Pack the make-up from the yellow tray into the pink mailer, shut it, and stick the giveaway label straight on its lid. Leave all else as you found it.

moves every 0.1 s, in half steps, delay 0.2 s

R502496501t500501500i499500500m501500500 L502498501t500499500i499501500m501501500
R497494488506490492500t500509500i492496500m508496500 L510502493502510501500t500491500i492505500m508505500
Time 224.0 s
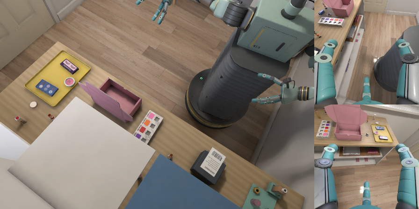C567 R506690454438554443447525581142t500418647i571541647m429541647e568710528 L635700353427562529505462592142t500582647i571459647m429459647e727713326

R489492470513476480500t500512500i490494500m510494500 L521508478505526503500t500488500i490506500m510506500
R479490441519458465500t500511500i491494500m509494500 L535516461510544506500t500489500i490505500m510505500
R471490417524444454500t500507499i491495499m509495499e388392440 L546522448520558511500t500492500i490505500m510505500
R463494396518436447500t500506500i491495500m509495500e376398414 L557524443533562520500t500494500i490505500m510505500
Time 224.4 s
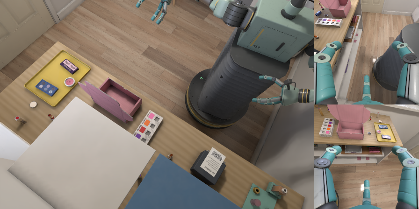C567 R505690451445560441443526578127t500429647i562536647m438536647e565706528 L636701351429561535512461591127t500572647i562464647m438464647e728713326

R459502383509432443500t500505500i492495500m508495500e373414388 L562522441547560528500t500495500i491506500m509506500
R459514376493434444500t500506500i496498500m504498500 L563518445558548536500t500495500i491506500m509506500
R461526376474440445500t500503500i499500500m501500500 L561514452568536541500t500493500i490506500m510506500
R466536387453452451500t500504501i489494500m511494500 L558510461574520542500t500492500i490506500m510506500
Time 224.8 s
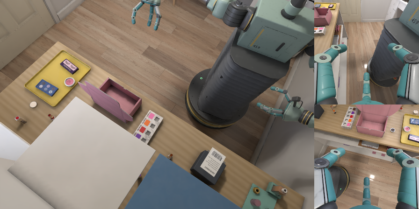C567 R500691432494575434427542555105t500437647i551530647m449530647e542688512 L646705342442540571547446569102t500563647i549472647m451472647e733718329

R473540402437468453500t500501500i499499500m501499500 L553506466578508541500t500491500i490506500m510506500
R479542425427490460500t500502500i497498500m503498500 L546502471579498538500t500491500i490506500m510506500
R484544444421510464500t500502500i504502500m496502500 L539500470583490535500t500492500i489506500m511506500
R490544463422532468500t500502500e536584538 L531500469583484529500t500492500i495502500m505503500
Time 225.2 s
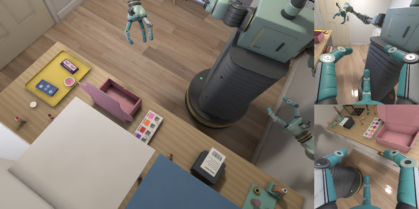C567 R496696416527555421432569525096t500440647i547527647m453527647e535686502 L654705337444500583564436543079t500553647i539478647m461478647e734726333

R495544476425546469500 L526498466586478524500t500488500i495503500m505503500
R501542487434560471500 L516494462583472516500t500488500i497502500m503502500
R506540492444568470500 L508492456584468510500t500499499i497502499m503502499
R507534494458574470500 L501488452582462502500t500492498i487507496m513507496
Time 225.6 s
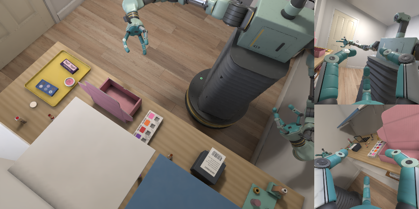C567 R494702409519514403447585501099t500442647i550529647m451529647e539696505 L658704331441456568572433518059t500541647i531482647m469482647e735741344

R507528496469574471500 L493488446579458494500t500495500i499500500m501500500
R506522498482572472500 L484486444576454489500t500491499i492504498m508504498
R505518503492570471500 L475486441573454486500t500499501i505497502m495497502
R503514503502566470500 L469488440568452483500
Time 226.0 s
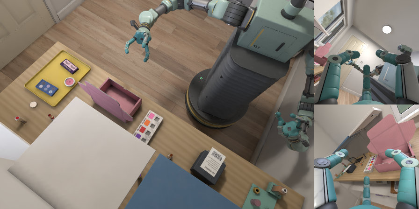C567 R493708407475490404463593500099t500442647i550529647m450529647e555718515 L657702321429433523569427501043t500532646i524486646m476486646e739755363

R501508504512562470500 L465488441561454481500
R497504503522554467500 L461488442556456478500t500501500
R494500500532548464500e432344488 L461488442551460473500
R493500496539540462500 L462486446548464470500
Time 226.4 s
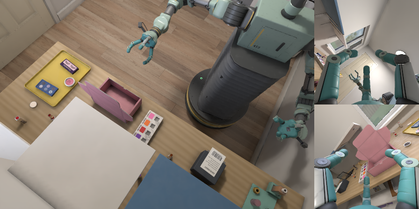C567 R492710408443500418481597513099t500442647i550529647m450529647e555707520 L651700310422440482562422490049t500533647i528484647m472484647e742758369

R493500490543534461500 L468488451545468467500
R499500488544524458500 L472492460544470463500
R507498490544516458500e452426447 L481498470543470459500e544406419
R517494493545510454500e459448449 L485502477543474453500e538352392
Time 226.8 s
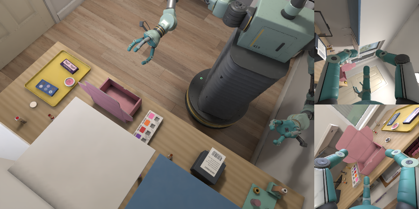C567 R490711407432526432504595532099t500442647i550529647m450529647e547689517 L645699302420459457553417481049t500533647i528483647m472484647e748751362

R524492495544502450500 L489504482545480446500e522342394
R526492497543496446500 L491502484545486440500
R529492494543490440500 L501498487545492440500
R503496495490500515500e505514511 L503508495502500501500
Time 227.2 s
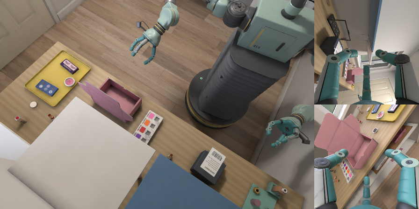C567 R492712407441561447531577555099t500442647i550529647m450529647e538677507 L641699299420487442537413469050t500533647i528483647m472484647e754730345

R494498500476504532500
hold
L501502504502500501500
hold
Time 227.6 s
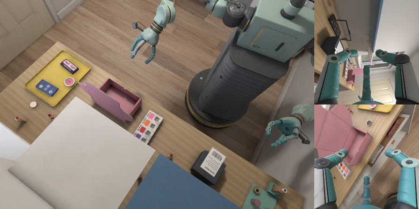C567 R491712407440561448531578555099t500442647i550529647m450529647e538678507 L641700298419487442537413468050t500533647i528483647m472484647e754730345

L499498502500500500500
L493494506
L488492510
L487496512
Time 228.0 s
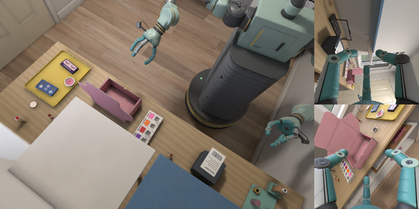C567 R492712406438555445526582551099t500442647i550529647m450529647e539679508 L641700299420488442537413467050t500533647i528483647m472484647e754730345

hold
hold
hold
hold
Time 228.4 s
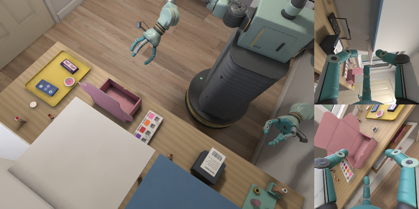C567 R491712406438555445526582551099t500442647i550529647m450529647e540679509 L639700300420487442537413468050t500533647i528483647m472484647e751731344

B501499500
B502494500
B505485500
B508475500
B511467500
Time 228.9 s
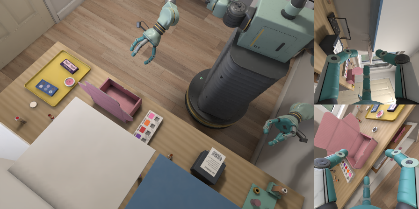C567 R491711406437555445526582552099t500442647i550529647m450529647e537679509 L638700300420487442537413468050t500533647i528483647m472484647e749731344

B513459500
B515452500
B517446499
B519440499
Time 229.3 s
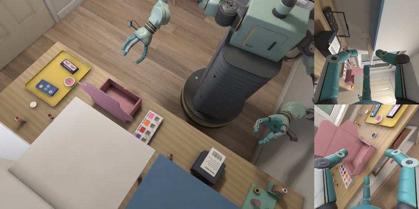C567 R476711408437555445526582552099t500442647i550529647m450529647e521679510 L623700301419487442537413468050t500533647i528483647m472484647e733731346

B521435499
B523431500
B523429500
B524428500
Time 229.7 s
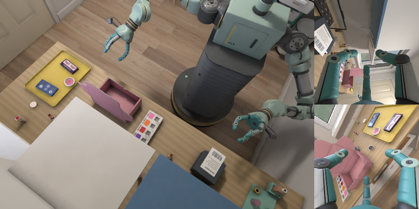C567 R450711410437555445526582551099t500442647i550529647m450529647e495679513 L597700304419487442537413468050t500533647i528483647m472484647e706731348

B523427500
B523428500
B522429500
B522433499
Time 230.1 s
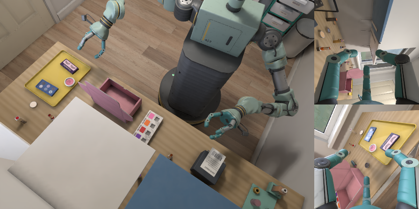C567 R420712413437555445526582552099t500442647i550529647m450529647e464679516 L567700307419487442537413468050t500533647i528483647m472484647e676731351

B521436499
B519442499
B517447500
B515455500
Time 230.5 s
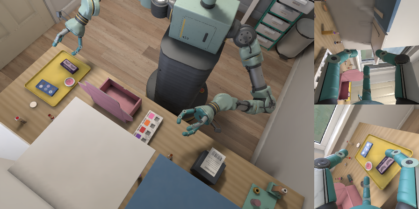C567 R395712416437555445527582551099t500442647i550529647m450529647e444679518 L541700309419487442537413468050t500533647i528483647m472484647e655731353

B513462500
B510470500
B507478500
B504487500
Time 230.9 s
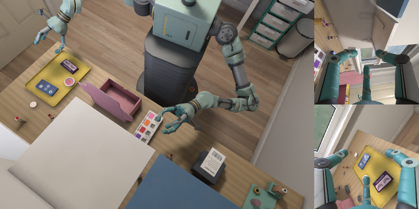C567 R373712418437555445527582551099t500442647i550529647m450529647e421679520 L520700311419487442537413468050t500533647i528483647m472484647e632731355

hold
hold
hold
hold
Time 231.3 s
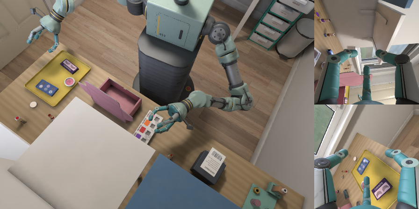C567 R368712419437555445527582551099t500442647i550529647m450529647e417679521 L515700312419487442537413468050t500533647i528483647m472484647e629731355

hold
hold
hold
hold
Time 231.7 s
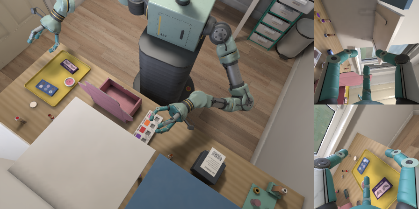C567 R369712418437555445527582551099t500442647i550529647m450529647e417679520 L515700312419487442537413468050t500533647i528483647m472484647e628731355

R512494505509498487500 L514498492510496485500
R519492509520496474500 L522500483522494469500
R525492508531494456500 L520496484533494453500
R528490503539490446500 L515496494539496446500
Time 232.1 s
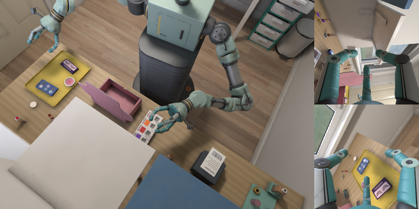C567 R369712419439558446529580553099t500442647i550529647m450529647e417678520 L516700311419491441534412466050t500533647i528483647m472484647e630726353

R528490496540486441500 L513494509542502441500
R526490495536484442500 L514490521542506436500
R520494497526488458500 L517488533542512434500
R515494500 L521486538541516432500
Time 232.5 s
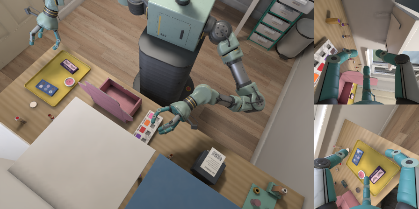C567 R373711420461582457545557569099t500442647i550529647m450529647e411676511 L518701310423526442510414449050t500533647i528483647m472484647e630703343

R509496502 L524484541541524432500
L524484543543530432500
L524484541540534437500
L520484536537534446500
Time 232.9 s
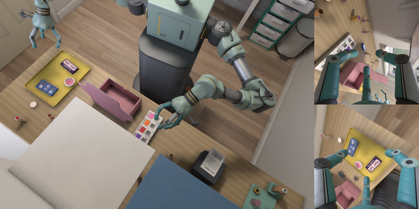C567 R375711419476590463550544575099t500442647i550529647m450529647e409676507 L521700315436564458475430433050t500533647i528483647m472484647e625682338

L515488525527526463500
L509492516
hold
hold
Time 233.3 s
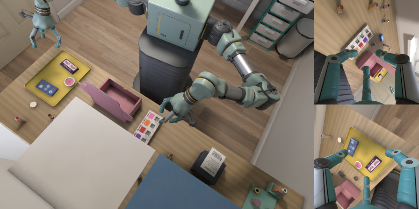C567 R375711419476590463550544575099t500442647i550529647m450529647e408676506 L525699321452586481447454429050t500533647i528483647m472484647e619671336

hold
hold
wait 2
R504494501 L504496501
R505494503
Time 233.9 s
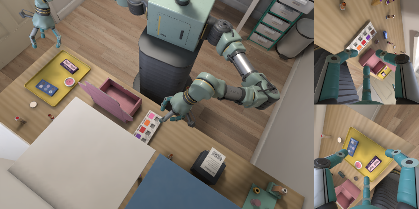C567 R375711419476590463550544575099t500442647i550529647m450529647e409676507 L525699321453587483445457429050t500533647i528483647m472484647e619671336

hold
hold
R502496501
hold
hold
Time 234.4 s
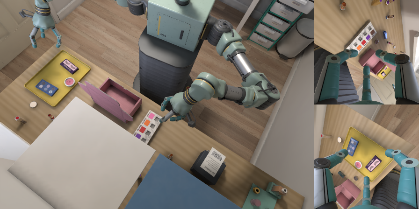C567 R376711420476590463550544575099t500442647i550529647m450529647e409676507 L525699321453587483445457429050t500533647i528483647m472484647e619671336

R499508475507498496500t500504500i497498500m503498500
R496522449514496492500
R493540415523494487500 L502498501
R487552396527494484500t500511499i487492499m513492499
R488558383531494483500t500500499i497498500m503498500e457540323
R487558381533494483500t500510499i486492498m514492498e472530317
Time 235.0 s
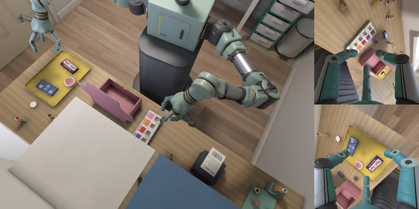C567 R375715412481593470550536579091t500446647i547527647m453527647e402681491 L525699321453587483445457429050t500533647i528483647m472484647e619671336

R489558380533492483500t500495500i505503500m495503500e486522309
R488556383533494483500e503520304
R489552393529494484500
R491542409523496487500t500498500
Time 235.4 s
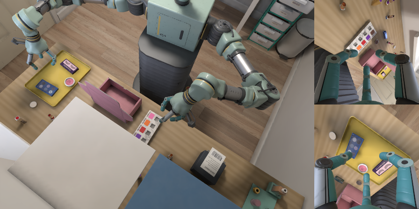C567 R372724395491598484550518585073t500453646i537521646m463521646e398684470 L525699321453587483445457429050t500533647i528483647m472484647e619670336

R496528441514496492500m498501500
R500512471508498498500i501501500
hold
hold
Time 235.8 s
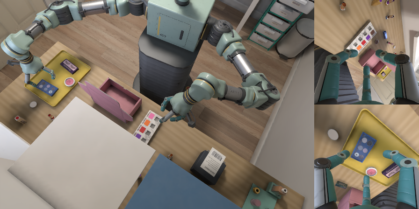C567 R371732380500600499548501588089t500447646i545526647m455526647e401686443 L525699321453587483445457429050t500533647i528483647m472484647e619670336

hold
R502498501
R502510501
R501528502
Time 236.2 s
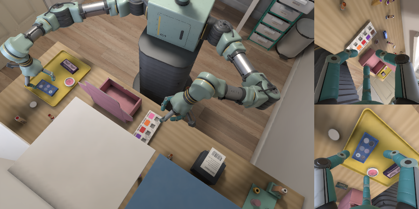C567 R371733379500600500548500588090t500447646i546526647m454526647e402687441 L525699321453587483445456429050t500533647i528483647m472484647e619670336

R499552502
R499570502
R498576501
R500572500
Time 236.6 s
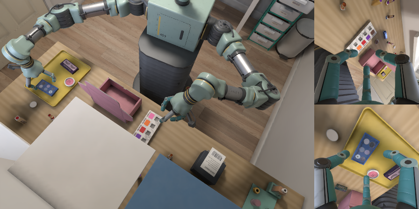C567 R370737379500600500548500588090t500447646i546526647m454526647e402688441 L525699321453587483445457429050t500533647i528483647m472484647e619670336

R501556502
R502540501
R503524503
hold
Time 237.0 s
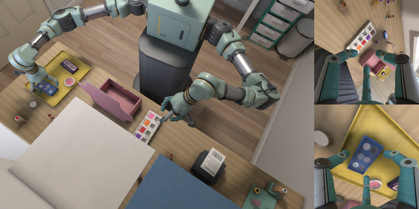C567 R370750378500600500548500588090t500447646i546526647m454526647e402695442 L525699321453587483445457429050t500533647i528483647m472484647e619670336

hold
hold
Rt500505500i496498500m504498500
hold
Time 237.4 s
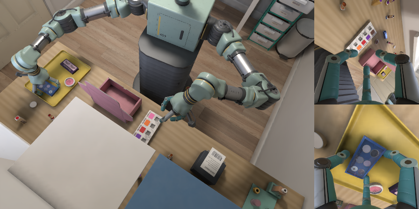C567 R370752379500600500548500588090t500447646i546527647m454526647e402696442 L525699321453587483445457429050t500533647i528483647m472484647e619670336

Rt500505500i496497500m505498500
Rt500505500i496497500m505498500
Rt500505500i496497500m504498500
Rt500505500i496498500m504498500
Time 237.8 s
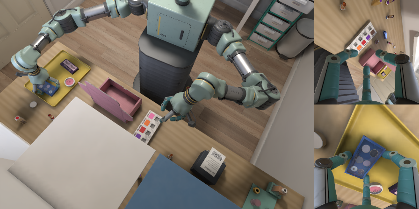C567 R370752379500600500548500588080t500453646i542524647m458524647e403696442 L525699321453587483445457429050t500533647i528483647m472484647e619670336

Rt500499500i499500500m504497500
Rt500499500
Rm504497500
Rt500501500i499499500m501499500
Rt500506499i493496499m506496499
Rt500511499i487492498m512493498
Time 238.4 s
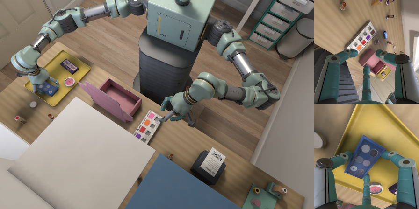C567 R370752379500600500548500588077t500453647i541524647m460523647e403696442 L525699321453587483445457429050t500533647i528483647m472484647e619670336

Rt500513498i486491497m514491497
Ri490492498
R502490501t500515497i491491498m510490498
R502476501m508490498
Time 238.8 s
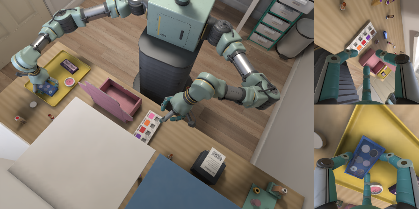C567 R370752379500600500548500588067t500455647i534522646m467522646e402696442 L525699321453587483445457429050t500533647i528483647m472484647e619670336

R502452499t500514498i490491498m510491498
R502426499
R502408499
R502404501
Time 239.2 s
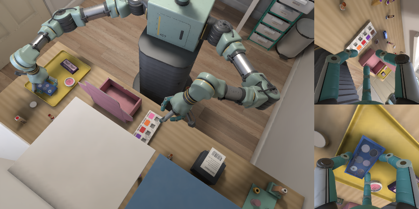C567 R370747379500600500548500588064t500455647i531521646m469522646e402694442 L525699321453587483445457429050t500533647i528483647m472484647e619670336

R503420503
R503448503
Ri494492497m507490497
hold
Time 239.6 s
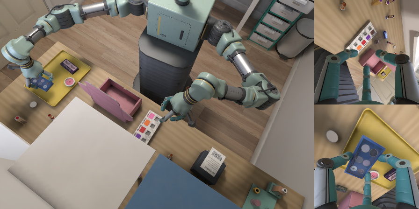C567 R370734379500600500548500588064t500455647i531521646m470522646e402688441 L525699321453587483445457429050t500533647i528483647m472484647e619670336

hold
hold
R533494507500502500500i494491498m506490497
R566490515
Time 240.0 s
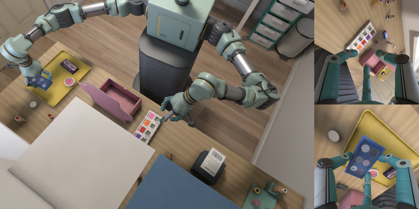C567 R370733379500600500548500588064t500455647i531521645m470521646e402687441 L525699321453587483445457429050t500533647i528483647m472484647e619670336

R605488525500502500500
R627486531500502500500
R641486535i495490498m505489498
R645484536499504498500
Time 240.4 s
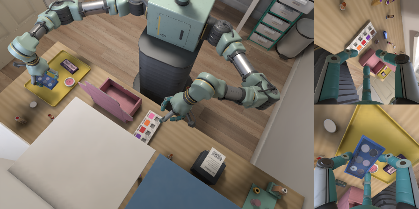C567 R380732381499600500549501587064t500454647i531521645m470521645e400687446 L525699321453587483445457429050t500533647i528483647m472484647e619670336

R645484536
R645484536501504498500
R645484534501504498500
R645486530
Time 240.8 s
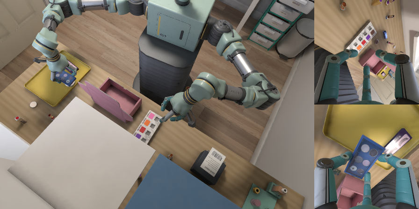C567 R405730386499600499550501586064t500454647i531521645m469521646e399685456 L525699321453587483445457429050t500533647i528483647m472484647e619670336

R641488508499504498500
R637492485
R631496455500504500500i496490499
R625498436
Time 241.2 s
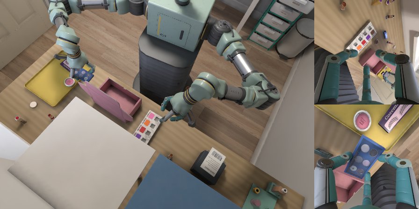C567 R427729389500600500552501585064t500454647i531521645m469521646e399682452 L525699321453587483445457429050t500533647i528483647m472484647e619670336

R624500424
R623502420499502498500
R621502420499502498500
R616506424
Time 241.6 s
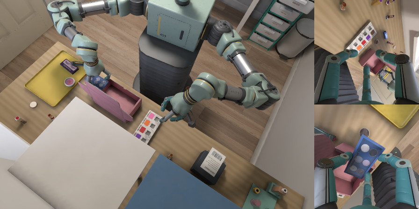C567 R447729377499600500553500585064t500454647i531520646m469521646e404680432 L525699321453587483445457429050t500533647i528483647m472484647e619670336

R598522435m504489498
R575542450
R544568471
R521586488
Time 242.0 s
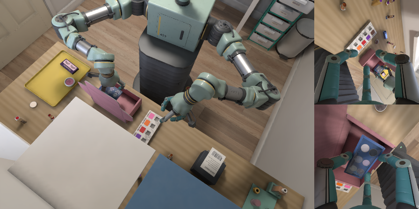C567 R463732366500600500554500584064t500454647i531520646m469520646e413681415 L525699321453587483445457429050t500533647i528483647m472484647e619670336

R506590498
R501584504
R501562504
R501542502t500512498i497494499m504494499
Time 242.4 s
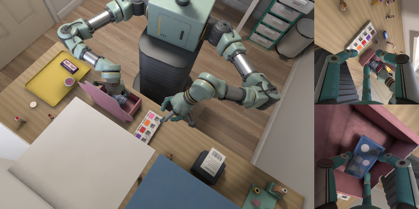C567 R466746364500600500554500584064t500454647i531520646m469520646e415691412 L525699321453587483445457429050t500533647i528483647m472484647e619670336

R501520502t500504500i499497500m501497500
Rt500499500i501500500m499500500
Rt500498500i502501500m498501500
Rt500497500i503501500m497501500
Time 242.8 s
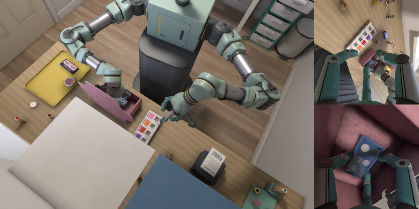C567 R466752364500600500554500584066t500452647i532521646m468521646e416696413 L525699321453587483445457429050t500533647i528483647m472484647e619670336

Rt500496500i504502500m496502500
Ri508503500m492503500
Rt500499499i508503500m492502500
R501498502t500503499
